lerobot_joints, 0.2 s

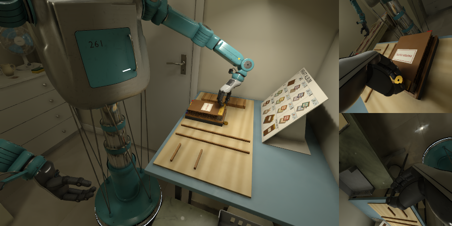R joints 49 66 -112 102 -90 -16 -32, 369 -242 116, 70 72 -2, -4 1 -100, 24, tips 15 27 124, 21 67 125, 5 66 125. L joints 39 60 -62 39 -61 84 45, 318 521 92, 0 0 -100, 14 99 0, 20, tips 15 -29 124, 24 -64 125, 6 -64 125. Torso joints 478. Base. Camera 741 -268 540, -64 57 -52, 67 74 -1
{"right_j1.pos": 49.2, "right_j2.pos": 66.2, "right_j3.pos": -111.7, "right_j4.pos": 102.3, "right_j5.pos": -90.2, "right_j6.pos": -15.7, "right_j7.pos": -31.5, "right_grip.pos": 25, "right_thumb_x.pos": 14.7, "right_thumb_y.pos": 27.3, "right_thumb_z.pos": 124.5, "right_index_x.pos": 21.5, "right_index_y.pos": 66.6, "right_index_z.pos": 125.1, "right_middle_x.pos": 4.6, "right_middle_y.pos": 66.2, "right_middle_z.pos": 125.3, "left_j1.pos": 39.2, "left_j2.pos": 59.8, "left_j3.pos": -61.8, "left_j4.pos": 39.3, "left_j5.pos": -60.8, "left_j6.pos": 83.7, "left_j7.pos": 45.1, "left_grip.pos": 21, "left_thumb_x.pos": 14.5, "left_thumb_y.pos": -28.6, "left_thumb_z.pos": 124.5, "left_index_x.pos": 23.8, "left_index_y.pos": -63.7, "left_index_z.pos": 125.0, "left_middle_x.pos": 6.0, "left_middle_y.pos": -64.1, "left_middle_z.pos": 125.2, "t1.pos": 477.9, "forward.pos": 0.0, "left.pos": 0.0, "turn_left.pos": 0.0}

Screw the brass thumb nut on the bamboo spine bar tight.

{"right_j1.pos": 49.2, "right_j2.pos": 66.2, "right_j3.pos": -111.7, "right_j4.pos": 102.3, "right_j5.pos": -90.2, "right_j6.pos": -15.7, "right_j7.pos": -31.5, "right_grip.pos": 26, "right_thumb_x.pos": 14.7, "right_thumb_y.pos": 27.4, "right_thumb_z.pos": 124.5, "right_index_x.pos": 21.3, "right_index_y.pos": 67.0, "right_index_z.pos": 125.2, "right_middle_x.pos": 4.6, "right_middle_y.pos": 65.6, "right_middle_z.pos": 125.3, "left_j1.pos": 30.2, "left_j2.pos": 66.5, "left_j3.pos": -57.7, "left_j4.pos": 50.0, "left_j5.pos": -51.2, "left_j6.pos": 70.9, "left_j7.pos": 59.2, "left_grip.pos": 25, "left_thumb_x.pos": 14.5, "left_thumb_y.pos": -26.6, "left_thumb_z.pos": 124.5, "left_index_x.pos": 23.8, "left_index_y.pos": -66.7, "left_index_z.pos": 125.0, "left_middle_x.pos": 6.0, "left_middle_y.pos": -67.1, "left_middle_z.pos": 125.2, "t1.pos": 477.9, "forward.pos": 0.0, "left.pos": 0.0, "turn_left.pos": 0.0}
